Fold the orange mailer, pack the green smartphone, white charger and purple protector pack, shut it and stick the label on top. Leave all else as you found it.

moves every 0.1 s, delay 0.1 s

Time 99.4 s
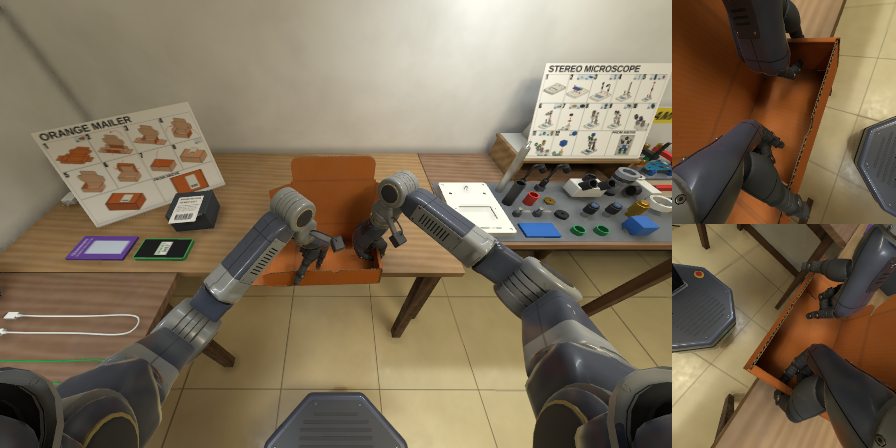C548 R525642345537593500407537500000t516537622i516557622m507545563r490542556l478542551e583597296 L480641334473590466449457426061t516511624i514412628m506457573r490460565l478461558e427617288 E500548

R498495499500499506500
R498496499
Rt504531483
hold
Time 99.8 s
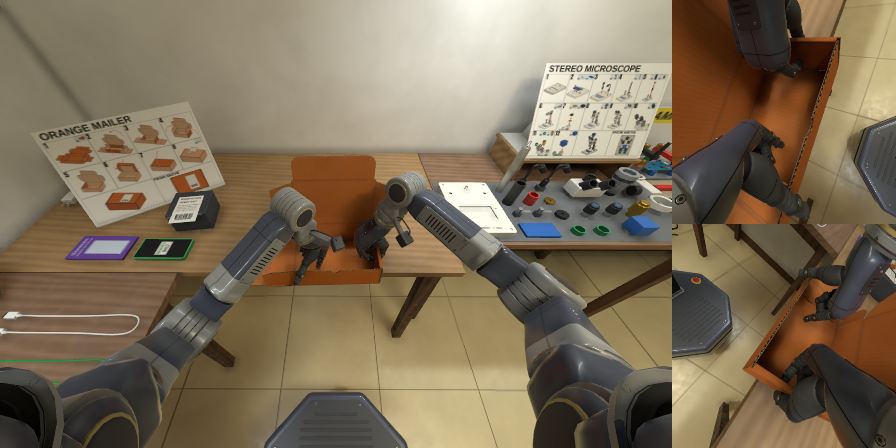C548 R525641345533594500406533499000t516537622i517556622m507546563r490543556l478542551e584599294 L480641334474590466449457426061t516511624i514412628m506457573r490460565l478461558e427617288 E500548

hold
R499499500500500504500t504528486i504480489
R499501501500500508500t503523490i503485493r499501499
R499503502500500509500t502519492i502489495
R500505502500500509500t502517493i501494497
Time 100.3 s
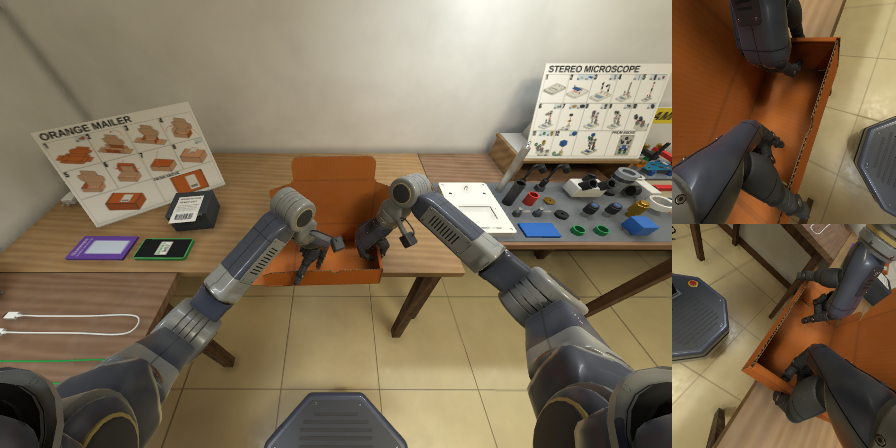C548 R524642346525597501403525499001t516534623i517554621m507546563r489543556l478542551e585601293 L480641335473590466449457426061t516510624i514411628m506457573r490460565l478461558e427617288 E500548

R501505502t501516494i500497499m500499500
R501505502499500503500t501516495i500500501
Rt501515496i500501501
Ri500501500
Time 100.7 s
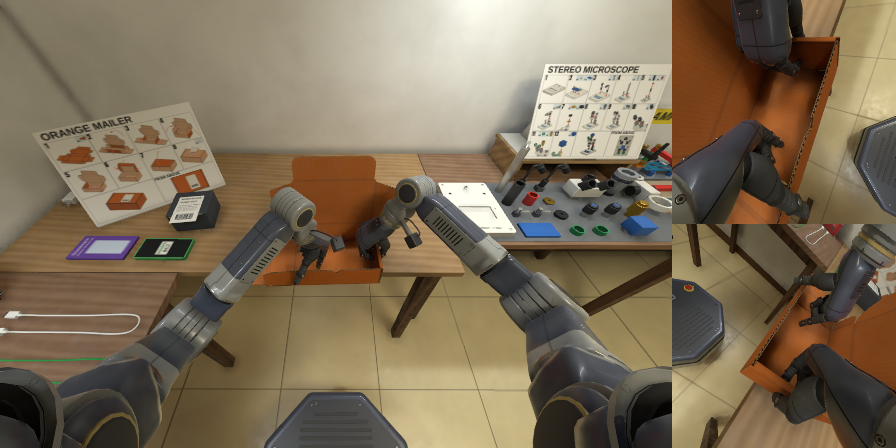C548 R524642346522598501403522498003t516533623i517554622m507547563r489543555l478542551e585602292 L480641335473590466449457426061t516510624i514411628m506457573r490460565l478461558e427617289 E500548

Rt501516495i500501500
hold
Rt501519493i500498499
R501506501499501499500i501491496
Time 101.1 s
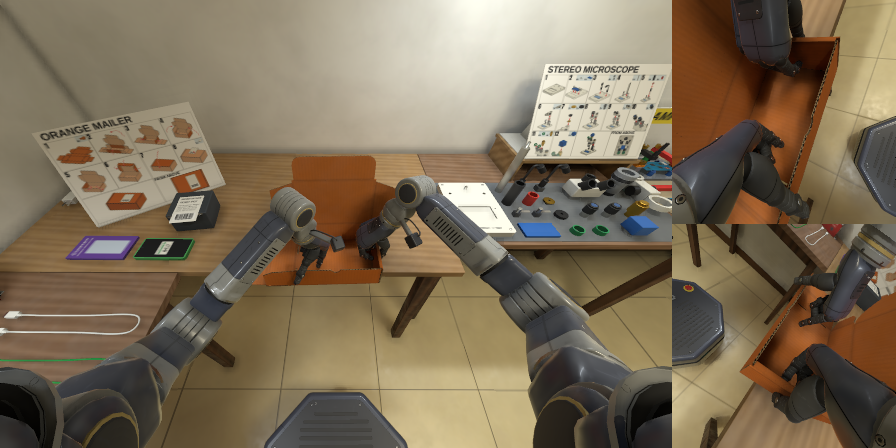C548 R524642346522597501403522498003t517533623i517555622m507547563r489544555l478542551e585602292 L480641335473590466449457426061t516510624i514411628m506457573r490460565l478461558e427617289 E500548

R500508501499501496500t501520492
R499509501499500495500t501524492i502489496
R499509500499500495500
R499509499499501495500
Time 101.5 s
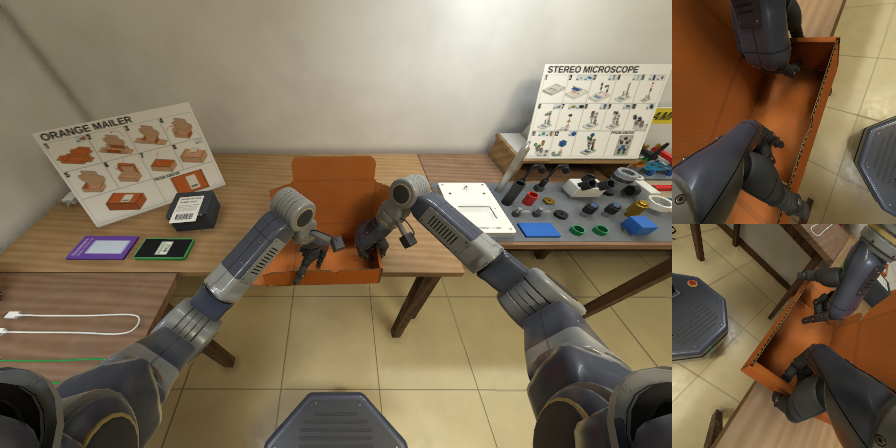C548 R524643346529596501404529498000t517534623i518553621m507546563r489543555l478542551e584600294 L480641335473590466449457426061t516510624i514411628m506457573r490460565l478461558e427617289 E500548

R499510499499500495500t501523491
hold
R499509499499500498500
hold
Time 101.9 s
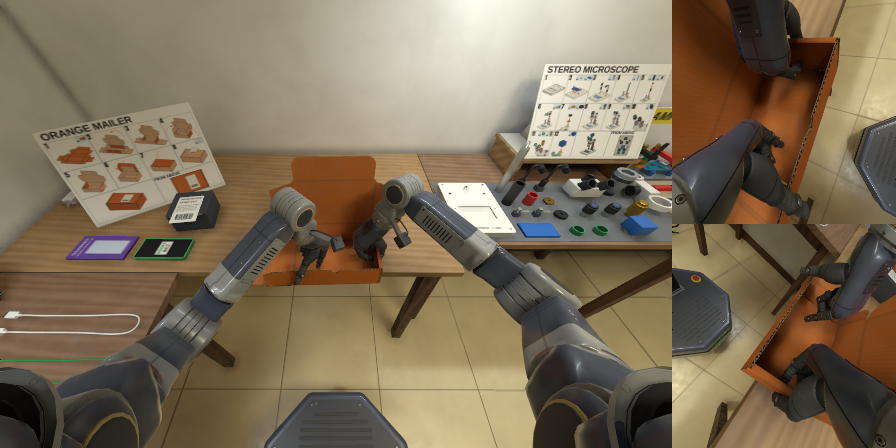C548 R524643346534594501406534499000t517533624i518552621m507545563r489543555l478542551e583599295 L480641335473590466449457426061t516510624i513411628m506457573r490460565l478461558e427617289 E500548

hold
R500505499t501518494i501493497
R500502499t500506498i500497499
Rt500499500i500501500
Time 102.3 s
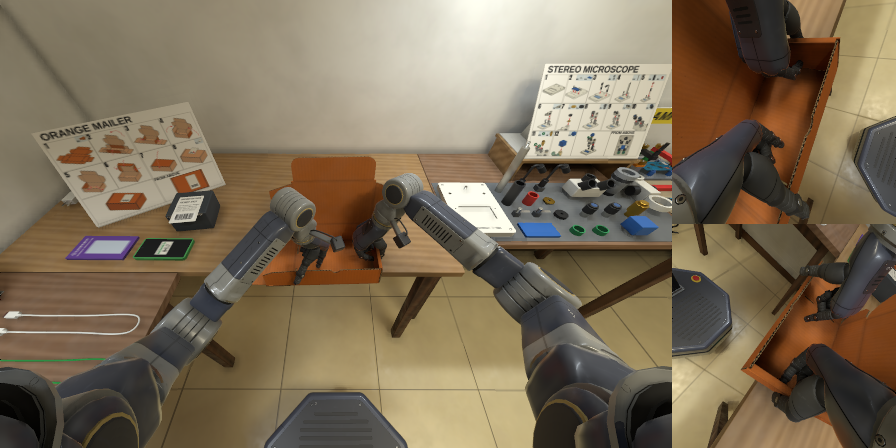C548 R524643346534594501406534499001t517533624i518553621m507545563r489543555l478542551e583599295 L480641335473590466449457426061t516510624i514411628m506457573r490460565l478461558e427617288 E500548

R499501499500500500500t500498500i500502500 L499506497
R500496499500500505500t500497500i500503501 L499493494
R501490500499500511500t500497500i500504501 L499477493
R502486500500500513500 L499465494i500491498m500500501r500500501l500500501e500484517
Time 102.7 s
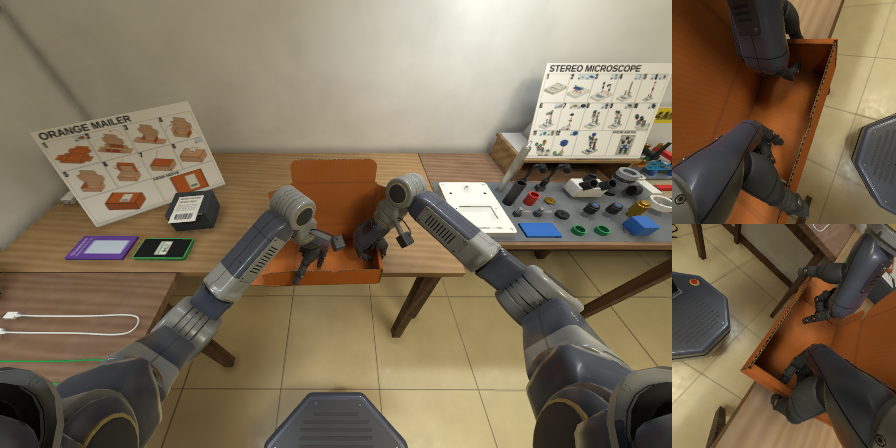C549 R524640345523597500403523498007t516529624i518556622m507545563r489543555l478542551e584600292 L480634332473589464449455427064t516509624i515404627m506457573r490460565l478461558e427615289 E500548

R502486499500500514500t499497500i499504501m500499503r500498502l501499502 L498464493t499494501i500497499l501500502e494480518
R502489499500500515500t499497500i498507502m500498507r500499504l500499503 L493472492502503498500t499494500i500505499e486485510
R503494500500500515500i498508503m500498507r500498507l500499503 L489483492504505496500i500504500e479492499
R503499499499500512500i498507502m500499506r500500505l501498505 L487491491505507494500t500496500i500503500e475497491
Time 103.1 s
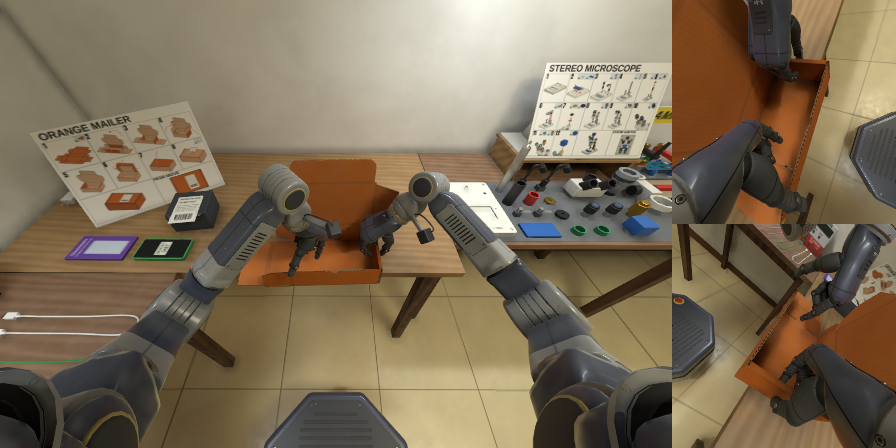C549 R524636345504600501400504498013t516526624i516563624m507543569r490542559l478541553e587605287 L477624330474591468445459427057t515503624i515406626m506457574r490460566l479461560e421609293 E500548

R502504499499500508500i499505501m499500505r500500502l501499503 L486495490506508493500e473501485
R500507499t499499501m500500502r500500502l500500503 L485498490506508493500t500491501i500509501m500500499r500500499l500500499e473503481
Rm500500503r500500502l500500502 L484499490506509492500t500497500i500502500m500500501r500500501l500501500e474504477
R500487498500502499500 L484500490506509492500t500491501i500507501m500500499r500500499l500500499e479509473
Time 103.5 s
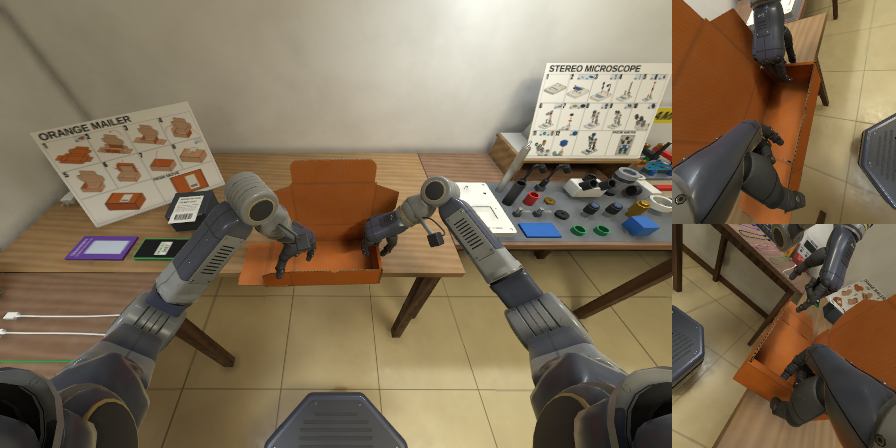C548 R524637346496600500400496499016t515525624i515568625m507543570r490541563l478540557e587607285 L471623327481596480432472432048t515496625i515411626m506457574r490460566l479461559e410611285 E500548

R498468497500504500500t500503500i500497501m499501504r500499503l501499502 L484500490506508493500t501480499i501518499m500500497r500500497l500500498
R489463498503503504500t501508498i501495499r500499502e503490507 L484500490506508493500t500498500i500501500m499500500r500500499l500499500
R478472499506501507500t501518495i502485496m500500498r500499499l501500499 L483500489506509492500t501493499i501507499m500500499r500500499l500500499
R469486502508499510500t500501500i500499500m500500501r500500501l500500501 L483500489506509493500t500514499i500487499m500500502r500500502l500500501
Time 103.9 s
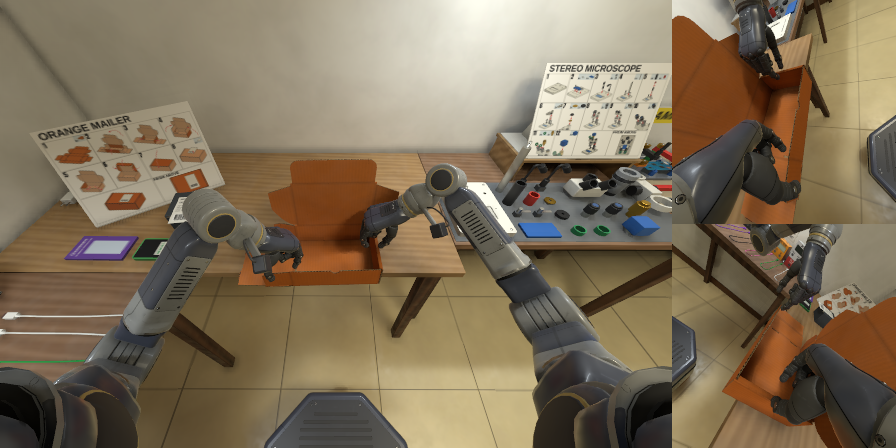C549 R519624345491599505400491502005t516533623i516562624m506543574r490540565l479539559e588604286 L464623323490599491421487440036t515488625i515417626m506457573r490460564l479460559e405617271 E500548

R466500504509499511500m500500501r500500501 L484501490506508493500i500491499
R474519506507499508500 L483504491506508493500
R484535507 L482506491505508492500m500500501
R492542507501500501500e491512493 L481508490504509492500
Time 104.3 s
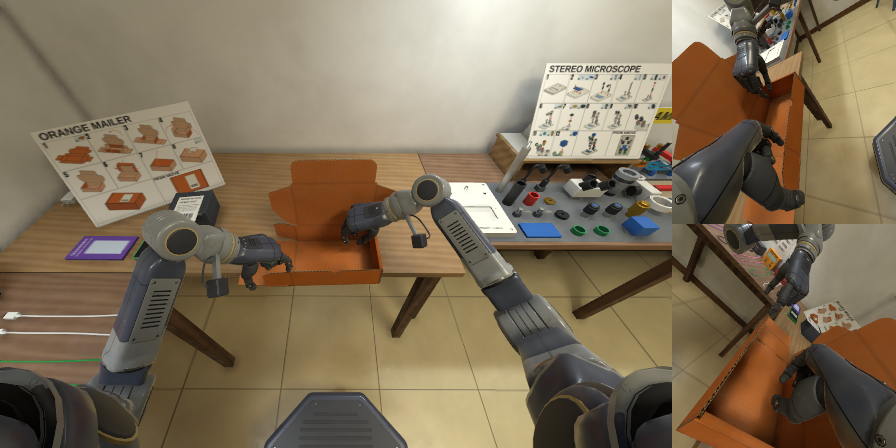C548 R507634349480597514402480499010t515529624i516565625m506543575r490540566l478539560e582611284 L456625319503600501413503451051t516498624i515409625m506457574r490460566l478461559e407623256 E500548

R497540506t500499500e493510494 L480510490504509492500
R500530503e495508495 L480512490504509492500
R500520500e496505496 L480514490504509492500
R500514499 L480514490504509492500
